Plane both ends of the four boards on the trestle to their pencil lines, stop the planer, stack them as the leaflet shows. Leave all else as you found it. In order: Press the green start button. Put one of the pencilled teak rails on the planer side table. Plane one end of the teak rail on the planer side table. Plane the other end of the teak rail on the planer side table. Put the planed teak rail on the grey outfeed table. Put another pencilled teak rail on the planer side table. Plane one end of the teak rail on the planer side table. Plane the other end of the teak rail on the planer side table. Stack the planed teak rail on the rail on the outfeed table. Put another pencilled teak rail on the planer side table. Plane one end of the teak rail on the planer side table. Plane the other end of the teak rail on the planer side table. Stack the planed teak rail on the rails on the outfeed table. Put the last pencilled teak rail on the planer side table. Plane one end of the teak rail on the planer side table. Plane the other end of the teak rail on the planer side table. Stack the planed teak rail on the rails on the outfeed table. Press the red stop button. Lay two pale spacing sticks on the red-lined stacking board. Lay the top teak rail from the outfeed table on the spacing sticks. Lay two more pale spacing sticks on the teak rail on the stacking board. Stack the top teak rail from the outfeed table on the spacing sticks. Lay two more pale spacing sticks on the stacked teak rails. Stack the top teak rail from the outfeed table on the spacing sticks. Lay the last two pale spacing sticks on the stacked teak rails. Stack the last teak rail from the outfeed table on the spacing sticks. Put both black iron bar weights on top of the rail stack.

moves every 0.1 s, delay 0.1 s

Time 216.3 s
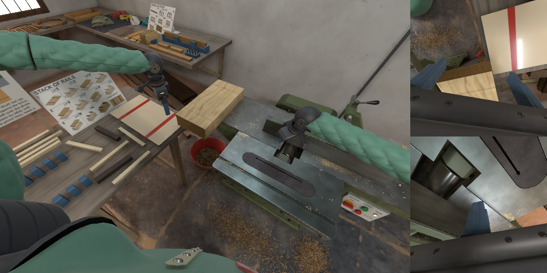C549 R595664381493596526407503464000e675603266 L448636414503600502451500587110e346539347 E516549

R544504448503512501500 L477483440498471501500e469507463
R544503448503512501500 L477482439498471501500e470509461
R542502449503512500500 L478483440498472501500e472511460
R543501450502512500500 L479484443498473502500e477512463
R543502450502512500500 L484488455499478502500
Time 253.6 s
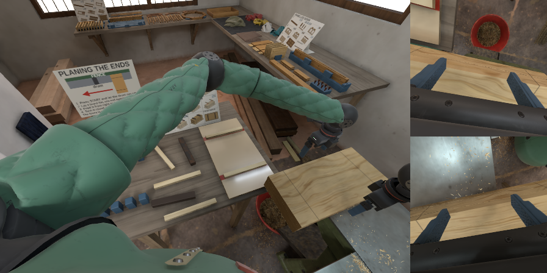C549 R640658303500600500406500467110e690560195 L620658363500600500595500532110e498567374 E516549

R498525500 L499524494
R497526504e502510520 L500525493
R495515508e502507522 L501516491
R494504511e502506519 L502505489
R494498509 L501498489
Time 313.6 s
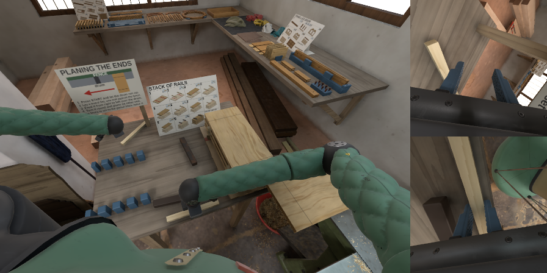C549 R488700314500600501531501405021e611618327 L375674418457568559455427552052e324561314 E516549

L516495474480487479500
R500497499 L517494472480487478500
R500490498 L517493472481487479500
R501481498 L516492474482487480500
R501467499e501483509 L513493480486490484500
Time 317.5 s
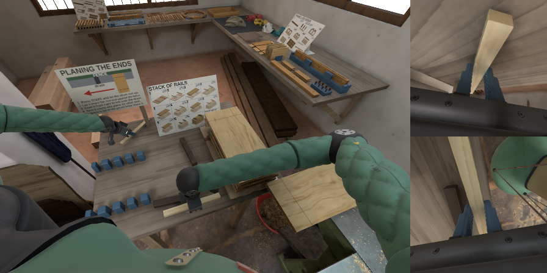C549 R488682314500600500531500405021e611608331 L388698429525585547412500548021e328566321 E516549

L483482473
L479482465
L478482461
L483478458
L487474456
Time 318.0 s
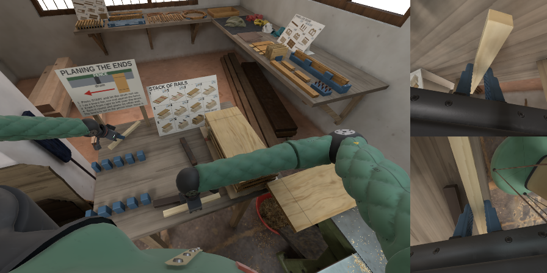C549 R488681314500600500531500405021e612608331 L379691415525585547412500548021e319561305 E516549

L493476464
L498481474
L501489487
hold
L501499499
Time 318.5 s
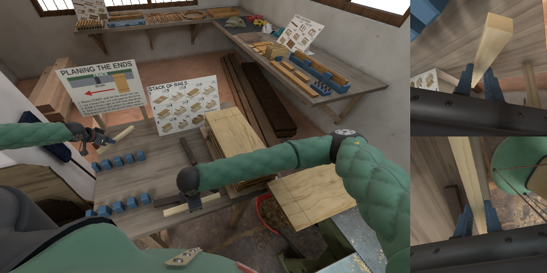C549 R489681315500600500531500405021e612608332 L375681400525585547412500548021e313557286 E516549

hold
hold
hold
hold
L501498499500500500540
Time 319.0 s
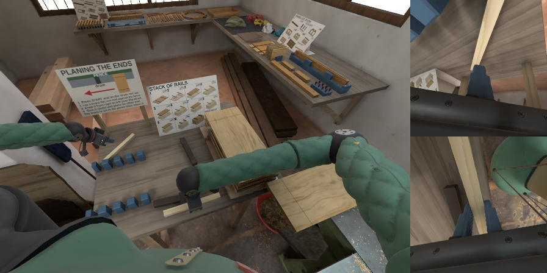C549 R489681314500600500531500405021e612608331 L375681400525585547412500548000e313556286 E516549

L501498499500500500540
L501499499500500500536
hold
L501498498
hold
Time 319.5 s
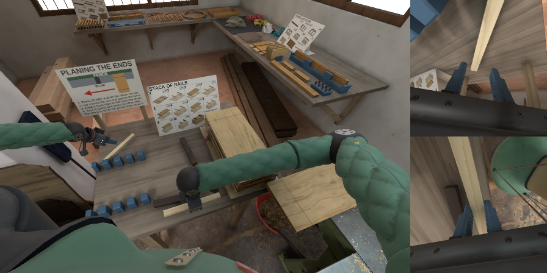C549 R489682314500600500531500405021e612608331 L375681400525585546412500548042e313556286 E516549

hold
L502501499497500502500
L502504501491500505500
L503509502484500509500
L504513503478500512500
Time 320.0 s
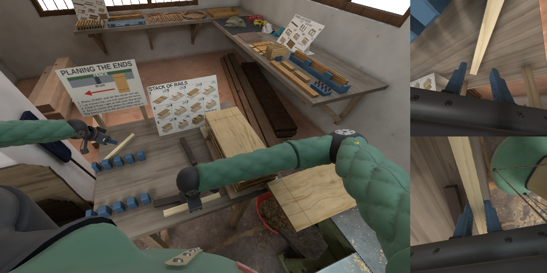C549 R489681315500600500531500405021e612608332 L375682400522588541412500548042e314557289 E516549

L504515503475500513500
L503516502475500514500
L502524500482501510500
L502532499491500505500
L500527498497500502500e515511527
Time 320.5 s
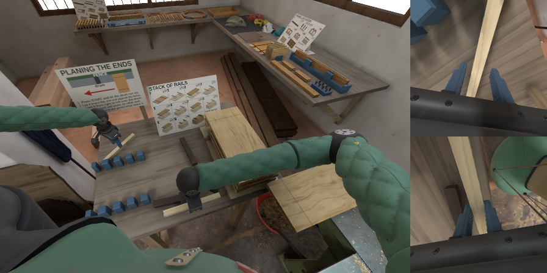C549 R488682314500600500531500405021e611608330 L376694401501600501412501548042e322562311 E516549

L500514498499500501460e510504518
L501503499500500501460
L501499499500500500460
L501498499500500500473
L500498499
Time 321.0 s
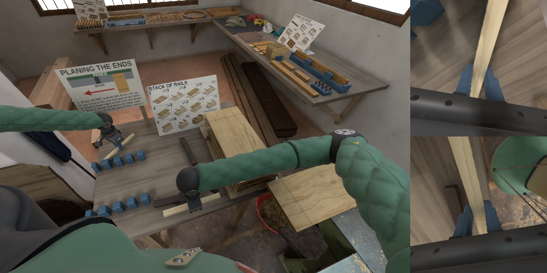C549 R488681314500600500531500405021e612608331 L376701402500600500412500548021e326564318 E516549

L500493499
L498485500
L499471499
L501458498
L502459498
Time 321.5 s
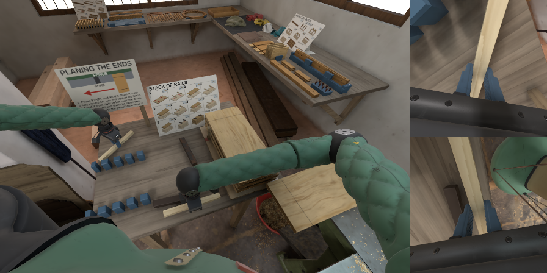C549 R488681314500600500531500405021e612608331 L376692402500600500412500548021e324563314 E516549

L502469498
L502484498
hold
hold
hold
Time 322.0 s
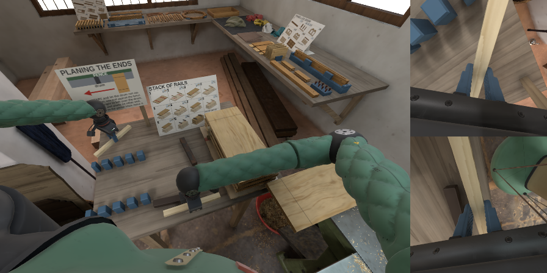C549 R488681314500600500531500405021e612608331 L376682402500600499412500548021e321560309 E516549

R504492502 L513495499501501500500
R509485506501500500500 L527491500501503500500
R513480510501501500500 L544487501501505500500
R515477513501501499500 L557485501501506500500e516502531
R517473515502501499500 L563484501501506500500e519501535
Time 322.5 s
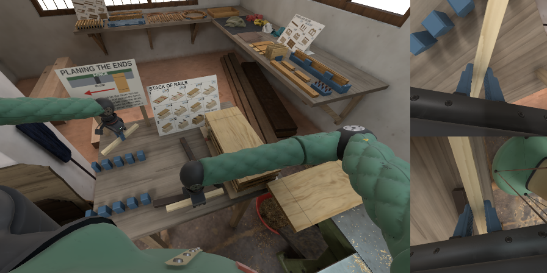C549 R492675318500600501530501405021e616604331 L390679402500600501415500552021e323561312 E516549

R520468518 L565483502501506500500e521501537
R522469518502501500500 L563484501501507500500
R524470520 L564484502501507500500
R525473520501501499500 L563484503501507500500
R527476521501501499500 L563485504501508500500e533501543
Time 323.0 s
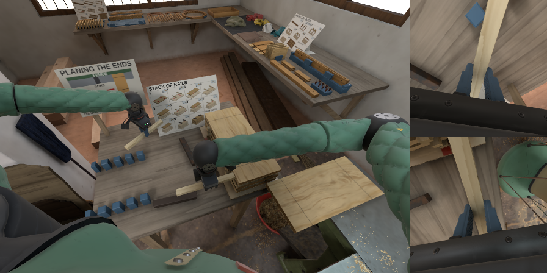C549 R503660328501600504529504404021e626591330 L424671404500600503422498563021e333561329 E516549

R530480522 L564486506500508500500e537499545
R532486522 L563486508500508500500
R534491523 L564487509500508500500
R534495522500499500500 L563488509500509500500e546502542
R535498521499499500500 L562489511500510500500e550502541
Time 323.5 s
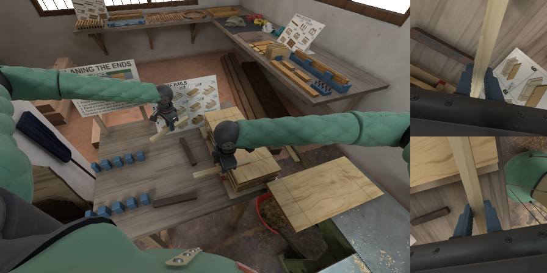C549 R518653339501600505528504404021e641580322 L455665407500600503432498573021e351562351 E516549

R536499522499499500500 L563488513500510500500e554503540
R536501522499499501500 L563489514500510500500e555503537
R536503521 L563490515500510500500e558502535
R536504521499499500500 L563490515499510500500e560504532
R534505521499499500500 L562490515500510500500e562505529
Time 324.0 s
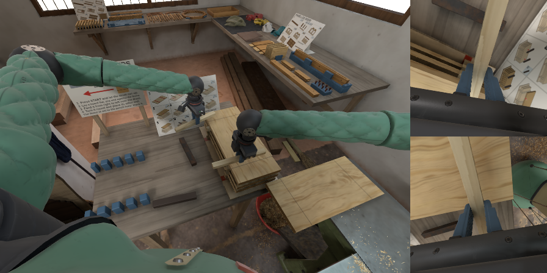C549 R537653352500600503530502405021e654576311 L488660415500600502446498584021e378561370 E516549

R532507520499499500500 L562491515500510500500e561506525
R529509518 L562491515500510500500e565506523
R519516510 L561494515499510500500e564507519
R508521503500500500500 L556500514500509499500e561509515
R502520500 L535516508500506499500
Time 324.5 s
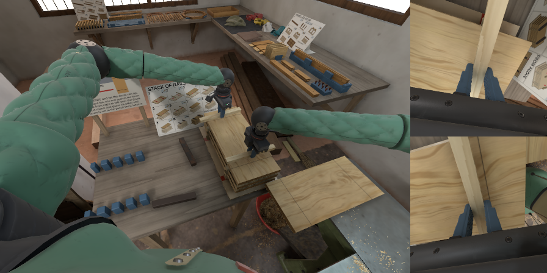C549 R552660361500600501531500405021e660575304 L525657424500600500465500594021e408562382 E516549

R500514500 L513528502
R498508499 L500524499
R498503499500499500521 L497510499501500500521
R498501498
R499500498500500500500 L499500499
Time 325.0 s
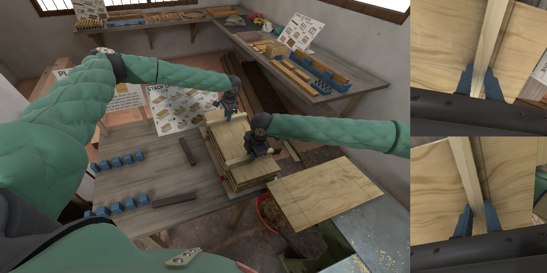C549 R552667362500600500532500405024e660579303 L531667425500600500469500595021e418568384 E516549

R500499499
R501497500 L500497499
R500486500 L500487499
R502475497500502500540e503488500 L501476497500501500540
R515474485500510501540e515487485 L511470487500506500540
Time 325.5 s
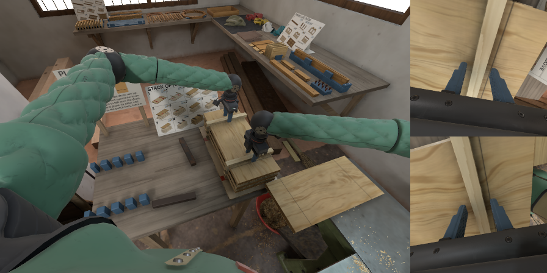C549 R552663362500600500531500405052e660578303 L531664426500600500469500595052e418568384 E516549

R531479473500519501540 L523470474500511500540e518489504
R543494464500525501528 L535481462500515500528e529496505
R549508460499528502500 L542494457499518500500e534505504
R552514459499529502500 L545502454499520500500e541509504
R551513461499529501500 L543503455499520500500e542508503
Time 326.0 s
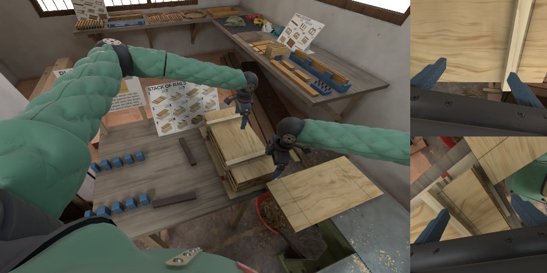C549 R572660346497600501490500400110e675575283 L547655409500600499494501600110e426563386 E516549

R550511462499528500500 L542503456499520499500e543508502
R550509464500527500500 L541502456499521499500
R552507463500526500500 L543503457499522499500
R554505464499526499500e515488436 L547504460500523499500e553511497
R554505466499525499500e510486441 L548507465500524499500e556511494
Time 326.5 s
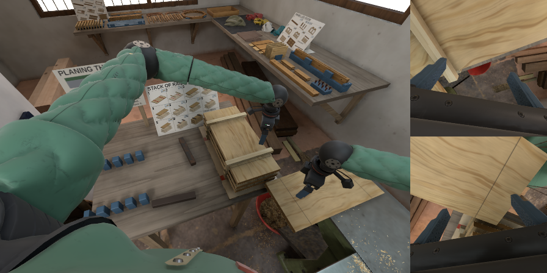C549 R601665326497600502442500419110e689573245 L571656386500600498534502594110e446564387 E516549

R557504466499525499500e508485440 L551509467500526499500e559514490
R556504466499524499500 L552511471501527500500e559514488
R555504467499523498500 L553511474501528500500e563515484
R553506468499522498500 L553512477501528499500e561515481
R546509472499520499500 L553513479501528499500e558515478
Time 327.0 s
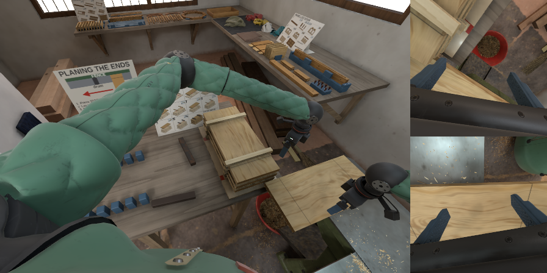C549 R631669308499600501412500453110e691565210 L599663370499600498575502566110e476570382 E516549

R528513482499513499500 L551517480501527499500e560520474
R510515494500505499500 L544520483501523499500e551520474
R500510500 L525519492501514499500e532517481
L506517498
R497498500 L498509500
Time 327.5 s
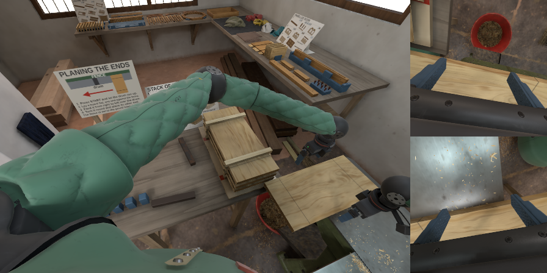C549 R641676302500600500405500468110e689563201 L620674363499600499595501532110e499577372 E516549

hold
hold
hold
hold
hold
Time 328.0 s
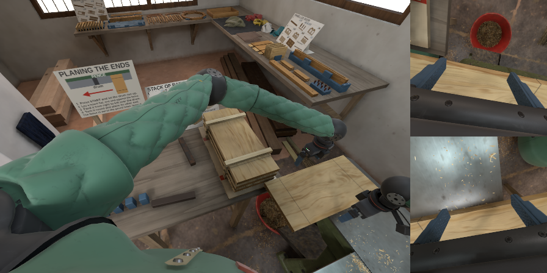C549 R641675302500600500405501468110e690563201 L621675362500600500595500532110e500579372 E516549

R498498500 L497499501
R497498501 L496498501
hold
L498498500
hold
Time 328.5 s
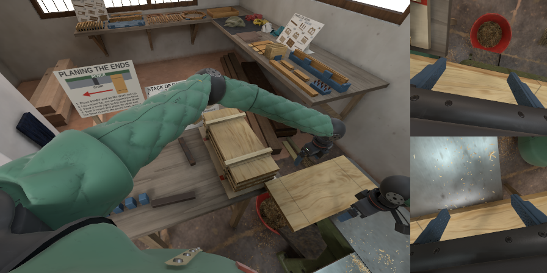C549 R641675302500600500405501467110e690563201 L620675363500600500595500532110e499579372 E516549

hold
R498507499 L500508498
R498517499 L500517498
R498524502 L500525496
R497525504 L501525494
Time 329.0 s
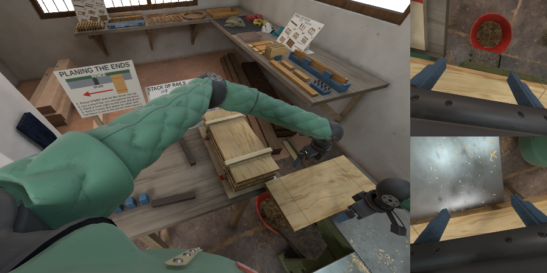C549 R641681303500600500405501467110e690564203 L620681363500600500595500533110e500581371 E516549

R495515508 L502516489
R495504510 L502504488e512505492
R495498509 L502497490
R495496508 L502495490
R495486508 L503485489
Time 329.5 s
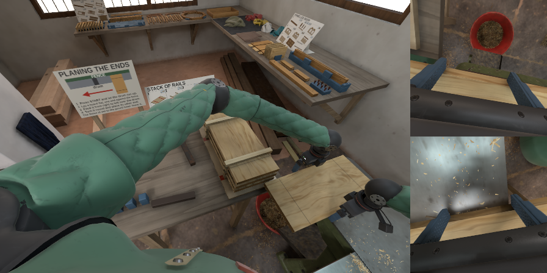C549 R640687305501600499405501468110e690568209 L621687360499600501595500533110e503585368 E516549

R495472508 L503471488
R496452508 L503452488
R495439508 L500440488e502474505
R491439514503496501500 L491440491498496498500e494471509
R487451521502491501500 L479452496498492499500
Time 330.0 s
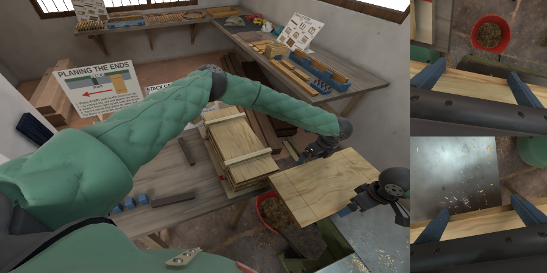C549 R639668305501600498406500467110e690563203 L619668360499600502594500533110e500575372 E516549

R480468533502486501500 L465470502498486498500
R475484542502481501500 L454485507498482498500
R471492546502479501500e501509555 L449493507497480498500e457500515
R469491548502478502500 L447493505498478498500e454496514
R466490548503478502500 L448491503498478498500e456499511
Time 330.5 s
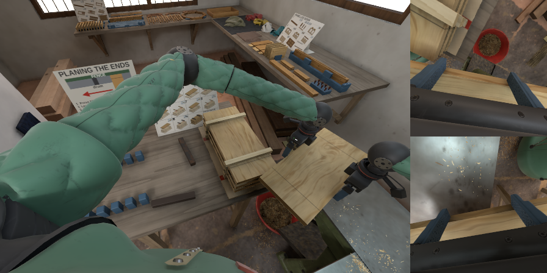C549 R631658321502600498421500439110e691564217 L596658367499600502579500561110e478566381 E516549

R464491548503477502500 L449491502498478498500e454501509
R460491551503477502500 L450491503498478498500e453501507
R458491552502477502500 L451492504498478498500e453501505
R455492554502477502500 L452492505498478498500
R454493553502478502500 L455493505499479498500
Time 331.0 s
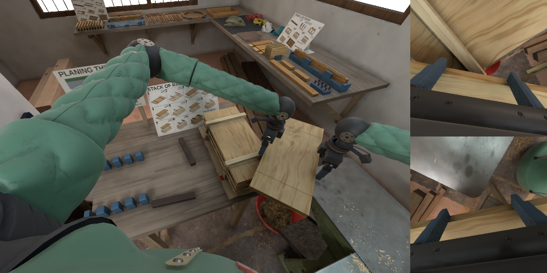C549 R616657346502600498453499412110e689568246 L565657373498600501547500588110e449563387 E516549

R453493550502479502500 L459493505499480498500
R452493548502480503500e474505563 L461493505499480498500e462503498
R450494546502481503500e472504562 L464493506499482497500e464502495
R450494545502482502500 L466493507499482497500e464502495
R448494545502482502500 L467494507499482497500e466503494
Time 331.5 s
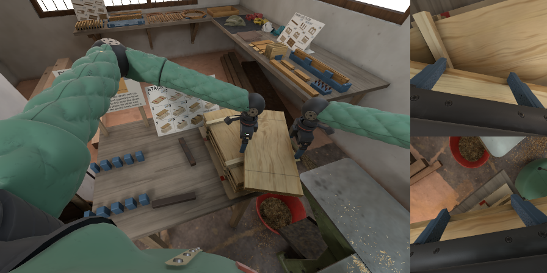C549 R598657371502600499488499401110e678570275 L540657378498600501512499599110e424562385 E516549

R447494544502482503500 L468494509499483497500e467504493
R446494543501483503500 L470495510500483497500e470502493
R447495540501483503500 L472495510500484497500
R447497538501484503500 L474495510500484498500
R451500532501486503500e459508542 L478497510500486498500
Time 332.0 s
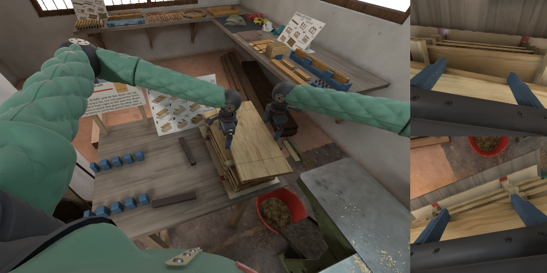C549 R577656395502600499521499402110e662571302 L520656383498600500479499598110e403561381 E516549

R465506518501491503500 L491504506500492497500
R481510503 L503509503
R489509495 L510507500
R491502495 L511499501
L510497501500500497500
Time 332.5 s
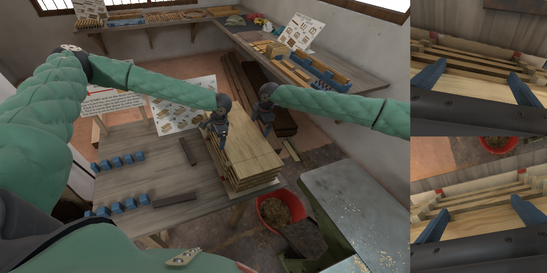C549 R569662402502600500531500405110e652575312 L514662385497600500469499595110e397564378 E516549

hold
hold
R498497500 L499496498
R507494503 L491494495
R510485502 L490486495
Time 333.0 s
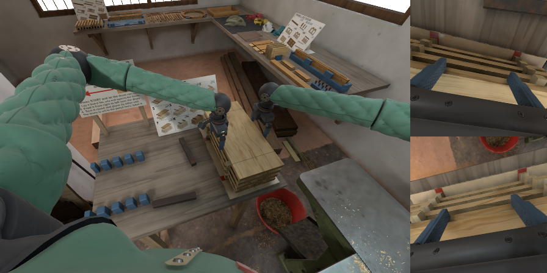C549 R569662403501600500532500405110e652576312 L514662385499600500469499595110e395564378 E516549

R504475498500500501460 L493477497500499499460
R491467486501500500460e501487502 L493471500500492500460e493488498
R481466474501501500460e502485501 L488472502500483500460e489488496
R472479462 L481486505500475500460e486496494
R464494453500501499500 L477503505499471500500
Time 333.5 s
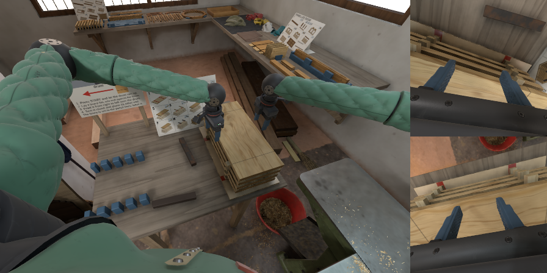C549 R566648397500600501531501405062e656569310 L507650385500600501453499588071e387559375 E516549

R461502449500501499500 L475513506499469500500
R460502449501501499500e494507505 L476514507500468500500
R460503449501502499500e491507508 L476514507500468500500
R460503450e487510511 L477513506500468500500
R458505452500501500500e481514515 L476513505501468500500
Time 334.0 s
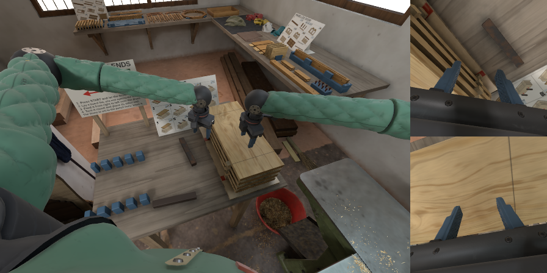C549 R545649370502600503528503404062e655571311 L495657389500600499411500546062e377563370 E516549

R456506455500501500500e477516518 L476513505501469500500
R453508457499502500500e470518522 L476513506500468500500
R451509461 L477512507500469500500
R449511464 L477513506500469501500
R448512467500501501500 L479512505500470500500
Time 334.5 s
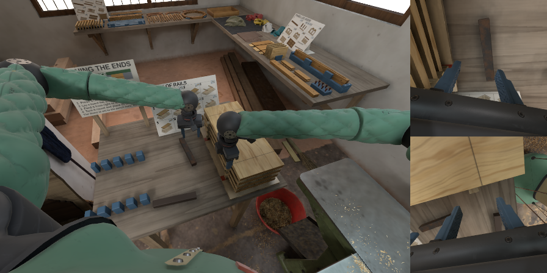C549 R519654348502600503526502404062e642579322 L482665393500600500401500488062e367568363 E516549

R446513471500502501500 L484509504500477500500e494505495
R444514473499502501500 L488505503500484500500
R446514476 L495501500501492500500
R445516478499501501500
R442516477499501502500e443524515
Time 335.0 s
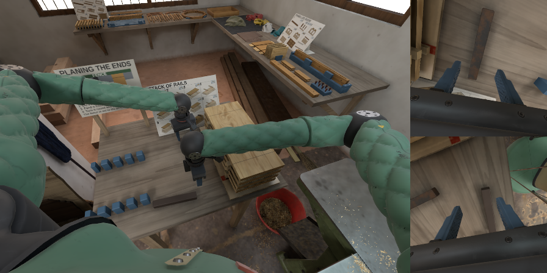C549 R489662334502600502524501403062e616592334 L475669395500600500410500457062e362570359 E516549

R445514479 L501498499
R458511483500501501500
R472507488
R487503493
R497499498
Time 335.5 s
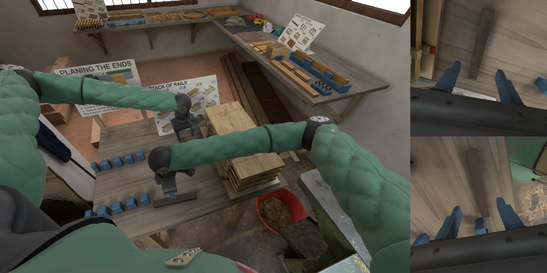C549 R467669325500600501522501402062e591603340 L476669395500600500410500457062e363570359 E516549

hold
hold
hold
hold
R501499498 L501498498
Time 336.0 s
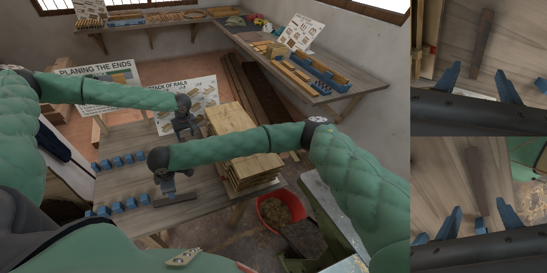C549 R466669326500600501522501402062e590603340 L476669395500600500410500457062e363570359 E516549

R502499497 L502498497
hold
hold
hold
hold
R500511499500500500488 L500511499500500500488
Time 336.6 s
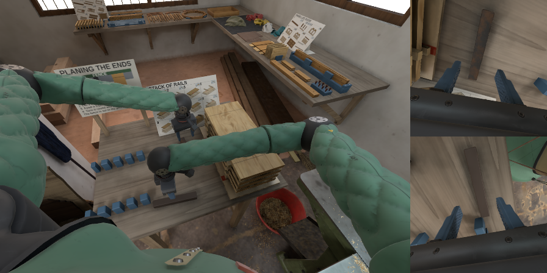C549 R466669325500600501522501402062e590603340 L476669395500600500410500457062e363570359 E516549

R500526499 L500526499
R501543499 L501543499e514521506
R501555499 L501554499e517524507
R501553499 L500553499e517525506
R500543499 L500543498500499500500
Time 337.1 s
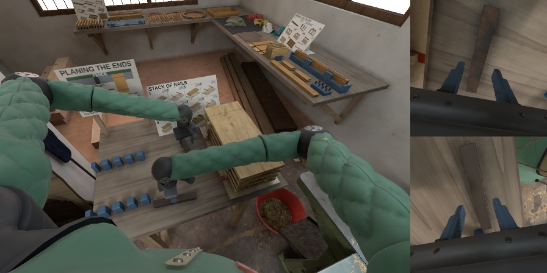C549 R466687326500600500522500402050e590612336 L476687395500600500410500457050e367577361 E516549

R500527498 L500527498
R500513498500500501460 L500512498501500500460
R501504499500500500460 L501503499501500500460
R501499499500500500460 L501500499500500500460
L501498499500500500460
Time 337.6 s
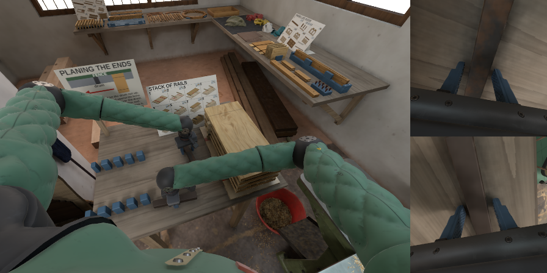C549 R466701325500600500522500402050e589619333 L476701395500600500410500457046e371584362 E516549

L500498499500500500470
R501499499500500500460
R500499499500500500490
R501499499500500500490
R501497499500500500490 L500497499
R501490499 L500490499
